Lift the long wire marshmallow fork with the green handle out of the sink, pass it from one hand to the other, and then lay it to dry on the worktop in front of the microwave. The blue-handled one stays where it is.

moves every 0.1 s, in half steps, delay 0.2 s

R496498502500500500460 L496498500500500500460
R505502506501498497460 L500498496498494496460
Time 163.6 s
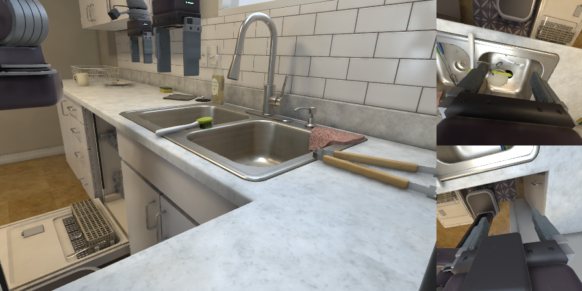C519 R479508385500600500563500422094e424410395 L432507492500600501437500578094e373415481

R517512516501496497475 L504496489497486493471
R534524528502494495500 L510494480494472487500
R549534541505492493500 L517492470491460482500
R560542551506490490500 L521490461486452480500
R567548556506490490500 L523486456481446478500
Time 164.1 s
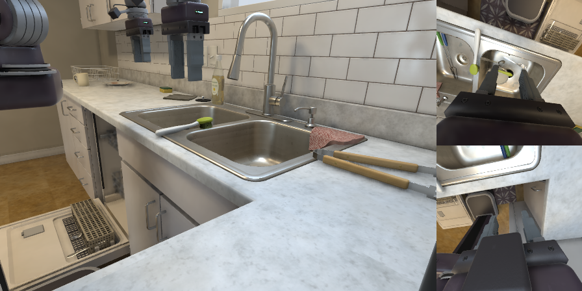C519 R486513391503600502566499425052e430413396 L435507488509600498423509564045e371413480

R571550559508490489500 L522486454478444477500
R572550561509490487500 L524486453473444477500
R572550561509492487500 L523486451468444480500
R572550563508494489500 L523484451465446483500
R572552563509494491500 L523482451464448484500
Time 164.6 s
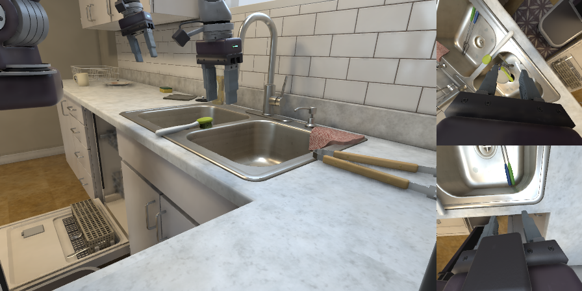C519 R506526407511599509572498431052e446425401 L442504475532594487407534514045e366411477

R573552560510494489500 L523484451462448485500
R573550560512494488500 L523484451459450489500
R572548561513496489500 L523482451455452490500
R572548563511496490500 L523482451452454492500
R574550562511496490500 L523482451450456493500
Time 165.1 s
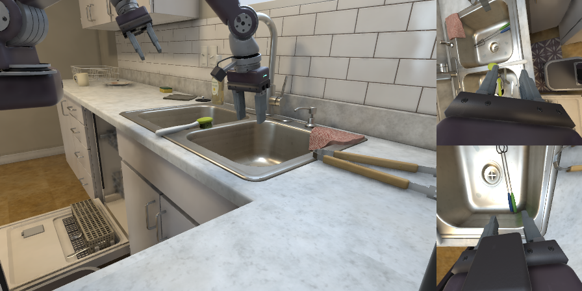C519 R526541423517597518576499435052e461443408 L450500463551582476418539457045e364411475

R568548558511498490500 L523480451448458494500
R560542551509498491500 L523480451449460496500
R546530540508498494500 L522480454447462497500
R532520529506500495500 L520480455444464498500
R517510516505500496500 L519480457447468501500
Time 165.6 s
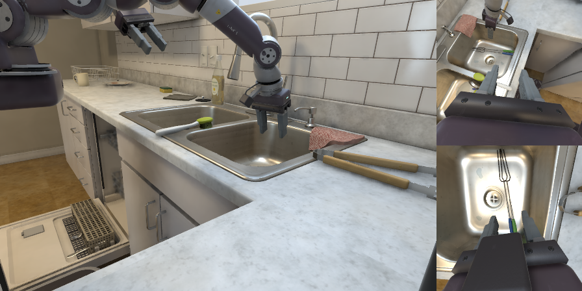C519 R543553437521594526578500437052e469467413 L456496450566566465445511417045e364414472

L516482464453472500500
L513486472462480500500
L507490479473488500500
R498496501 L503494488485492501500
hold
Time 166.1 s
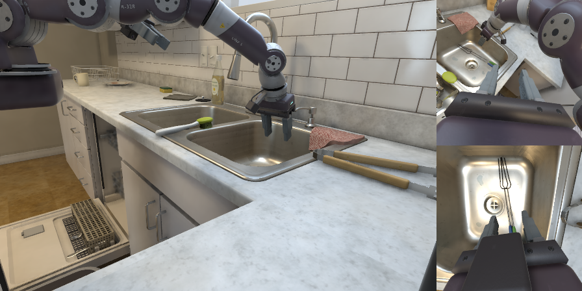C519 R545555439522593528578500437052e470472414 L461493441575552459466477409045e365418470

hold
L496496502
hold
hold
R496494500
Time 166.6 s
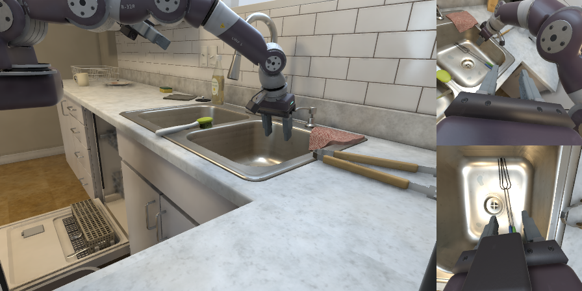C519 R545554440522593528578500437052e470472414 L461493440575551459467474409045e365418470

hold
hold
hold
R496500500 L496502500
R496508500e500512500 L496510500e504512500
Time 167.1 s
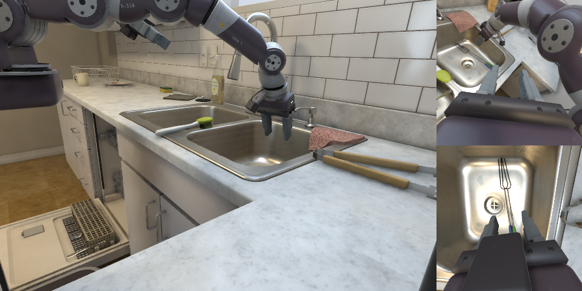C519 R545554440522593528578500437052e470471414 L461493440575551459467474409045e365418470

R496522500e500526500 L497522499e503526501
R498534501e500540500 L498534501e502540499
R498544501e500548500 L498544501e504544500
R497546499e501550502 L496550500e506546499
R496544500e500546500 L496544500e504542500
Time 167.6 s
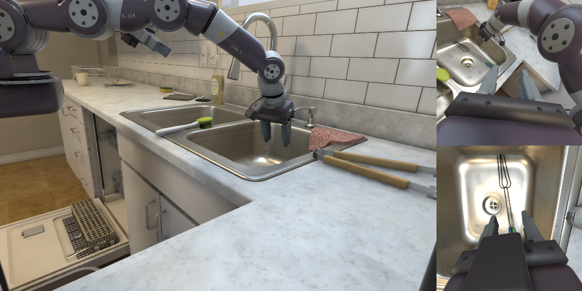C519 R545562440523593528578500437052e470478414 L462501440575551459467474409045e365425470

R497534499e499540498 L496534500e500538500
R496534500e500540500 L496534500e503538501
R496536500e500542500 L496538500e504540500
R498536501e500542500 L496538502e502542499
R498534501e500540500 L498534501e503538501
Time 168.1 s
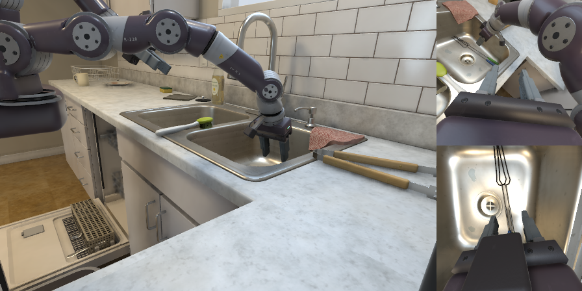C519 R545573439522593528578500437052e470489414 L461512440575551459467474409045e366436470

R498532501e500538500 L497532499e502536499
R498528501e499534498 L496530500e502534499
R496524500e497528499 L496524500e502528499
R496530500e497534499 L496532502e503534501
R497536499e500542500 L498538501e504540500
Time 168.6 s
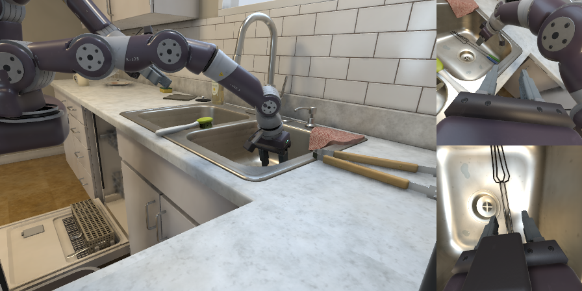C519 R545582440523593528578500437052e470498414 L461521440575551459467474409045e366445470

R498534501e500540500 L498534501e503536501
R498526501e500534500 L496528500e500532500
R496526500e500532500 L496528500e500534500
R496526500e500532500 L496528500e500534500
R497516499e500526500 L497516499e498526501
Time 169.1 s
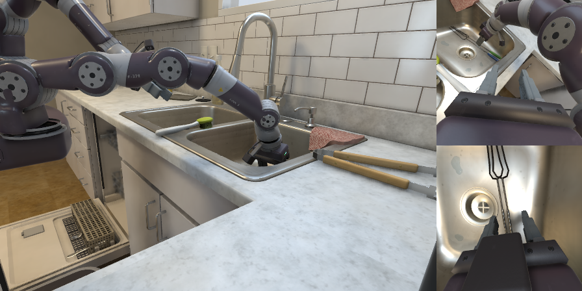C519 R545591440522593528578500437052e470508414 L461530440575551459467474409045e365454470

hold
hold
hold
hold
hold
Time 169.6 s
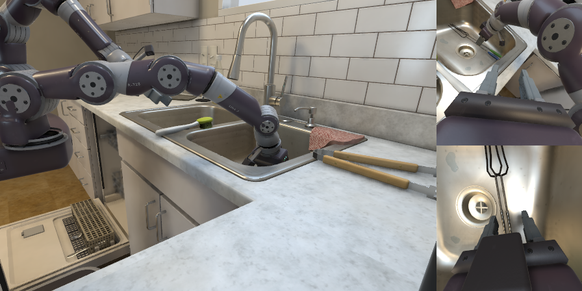C519 R545593439522593528578500437052e470510413 L461532440575551459467474409045e365457470

R498500501500500500465 L496500502
R499502503
R499504503500502500500
R499506503
R498506501
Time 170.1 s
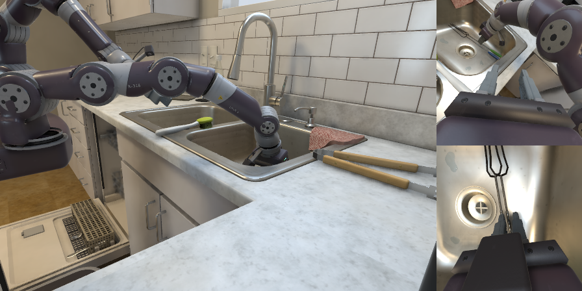C519 R545594440522593528577500436017e470512414 L461532440575551459467474409045e365457470

R496506502
R496508502
R498510501
R497510499
R497496499
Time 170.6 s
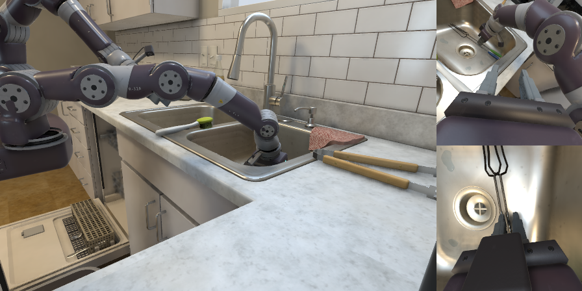C519 R545597440522593528577500436018e470514414 L461532440575551459467474409045e365457470

hold
hold
hold
hold
hold
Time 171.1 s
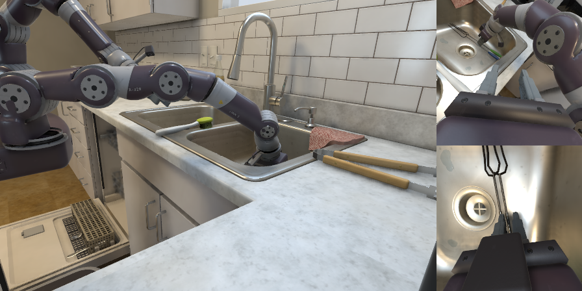C519 R545597440522593528577500436017e470514414 L461532440575551459467474409045e365457470

R501496497
R504498494
R504502494
R503506496499500498482
R498506501
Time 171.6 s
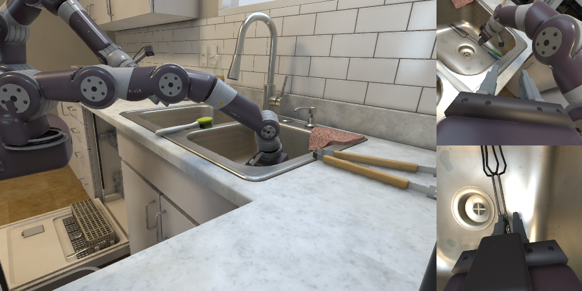C519 R546597439522593528577500436017e470516413 L461532440575551459467474409045e365457470

R491502504
hold
hold
hold
R497482499
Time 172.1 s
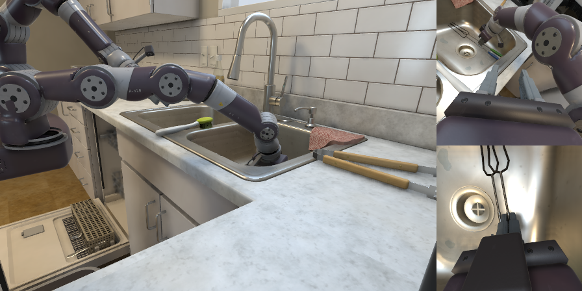C519 R546598440523593528577500436006e470515414 L461532440575551459467474409045e365457470

R497462499500502500500
R498438501502500495500
R498420501503500492500
R498404501502500490500
R500396500503500488500
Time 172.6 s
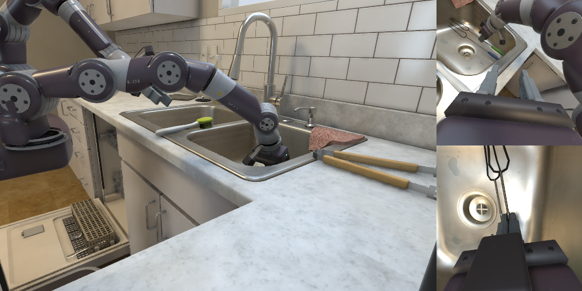C519 R546587440527592529577498436006e469504413 L461532440575551459467474409045e365457470

R500392500503500488500
R500392500503500488500
R500392500502500486500
R497392499503500488500
R491392495504506489500
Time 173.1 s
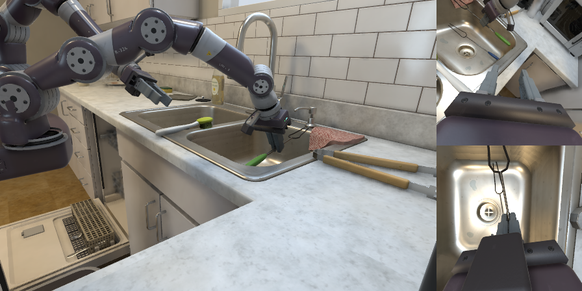C519 R547559440538587531576490435006e461483412 L461532440575551459467474409045e365457470

R480402492504516494500
R464434484504532503500
R447468477504544513500
R441488475503548516500
R441496475503550516500
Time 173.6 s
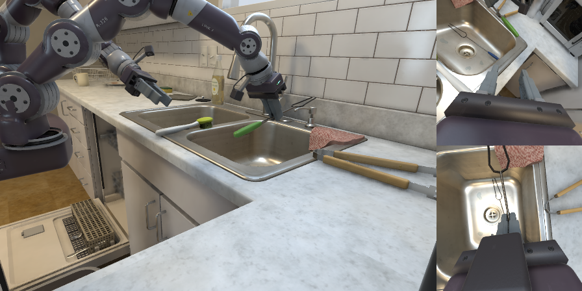C519 R540539436545585525560492420006e449467411 L461532440575551459467474409045e365457470

R440500473503552516500
R438502472502552514500
R439502474502550513500
R439500474501552511500
R439500474500552509500
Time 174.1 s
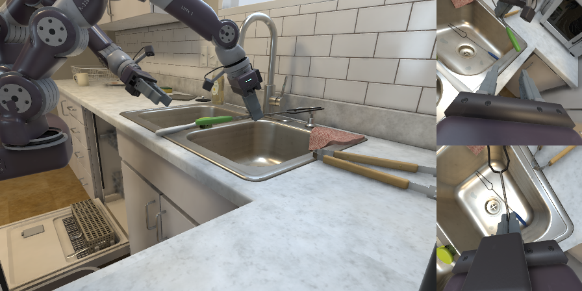C519 R524539429543590508518500402006e438458411 L461532440575551459467474409045e365457470

R439500474499552507500
R444500476499548507500
R452498479500540504500
R464500486499530503500
R476500492499520503500
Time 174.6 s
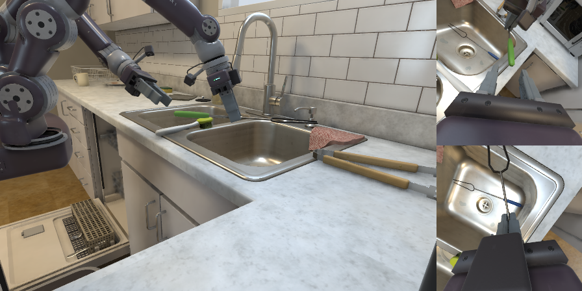C519 R510539422537592491474501403006e430453411 L461532440575551459467474409045e365457470

R487498495498510501500
hold
hold
hold
L510508493
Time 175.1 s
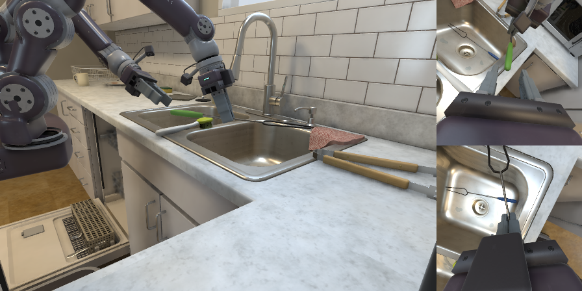C519 R507539421536592487466500406006e429452412 L461533440575551459467474409045e365458470

L524518486
L537528480
L542532477500500500485
L539528479
L529520482
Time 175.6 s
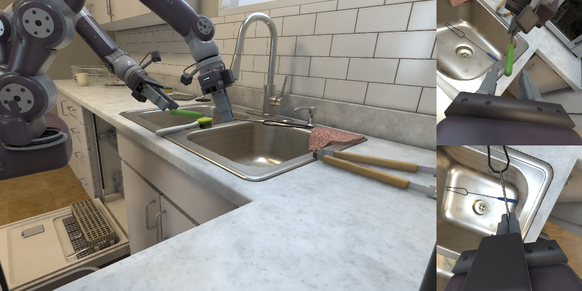C519 R507540421536592487466500406006e429452412 L469538436575552459467474409044e373463468

L522516485
L518512487
L510506493
hold
hold
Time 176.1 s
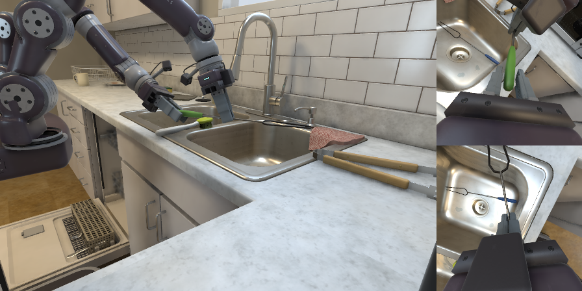C519 R507539421536592487466500406006e429452412 L476543433575552459467474409030e380468466

L496498502500500500470
hold
hold
hold
hold
hold
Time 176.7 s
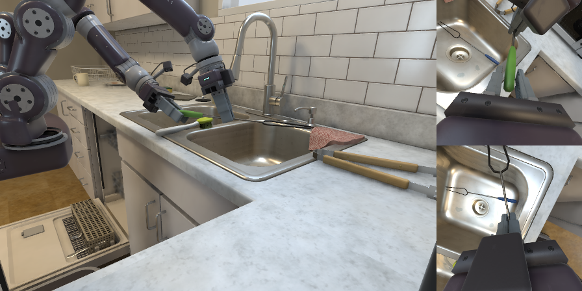C519 R507539421536592487466500406006e429452412 L476543433575552459467474409017e380468466

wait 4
L496496500
hold
L496496500
hold
hold
R498498501500500500524
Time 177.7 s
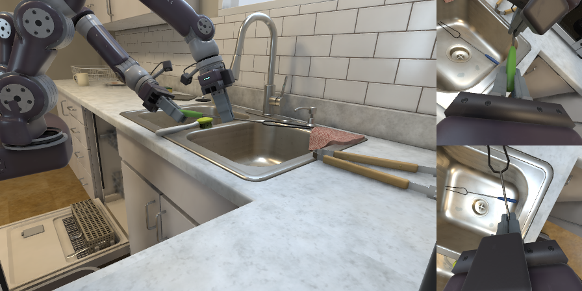C519 R507539421535593487466500406006e429452412 L476543433575552459468474409016e380468466

hold
hold
hold
R492488502
R487472504
R479450499501500497500
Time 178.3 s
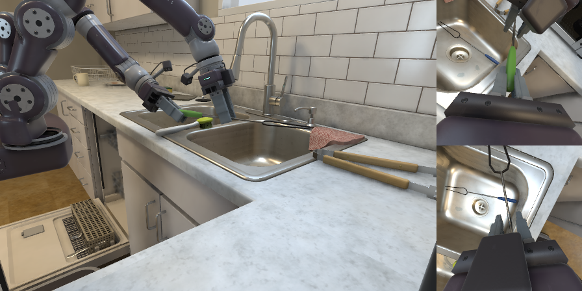C519 R507539421535593487466500406030e428452412 L475543433575552459467474409016e379468466

R472432487502498495500
R471426463501496493500
R476432432501494488500
R482438411500492482500 L502498495503502496500
R481444405497492479500 L509498487506504495500
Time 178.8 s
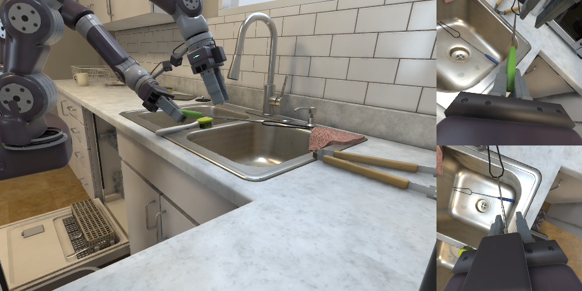C519 R501523413541590489469503405030e415446406 L475543433575552458467474409016e379468466

R482444402494494478500 L518496473511508490500
R482442402492496479500 L528496462515514486500
R483446404489496481500 L535496452518516482500
R484452412487496482500 L540496445521516479500
R487460431489498486500 L543494442522518476500
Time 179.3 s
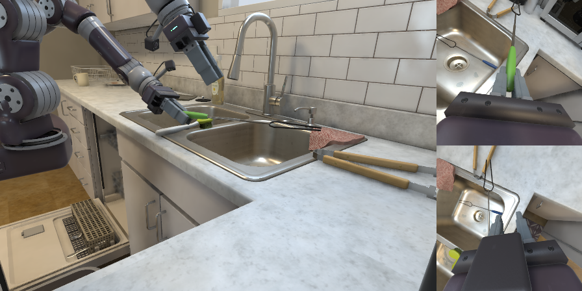C519 R497508388559580489476504403030e398442400 L482543425575550457457488410016e384472462

R490470452491500491500 L543494442522518476500
R493482472495500494500 L545494441524518475500
R496492487 L545496441524516477500
L544500439524516477500
L541506433524516477500
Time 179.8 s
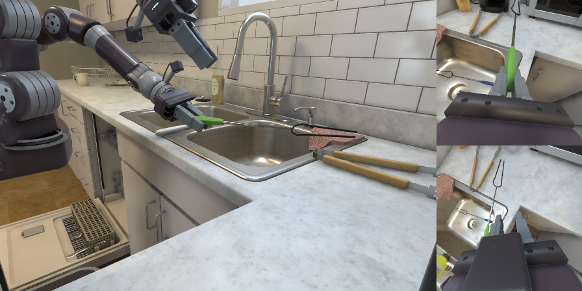C519 R496502376565574485478500403030e392442400 L495543409577545455443518419016e392483454

L538516431524518477500
L532528429525518479500
L528538429524518482500
L522542434522516485500
L513538445516512488500
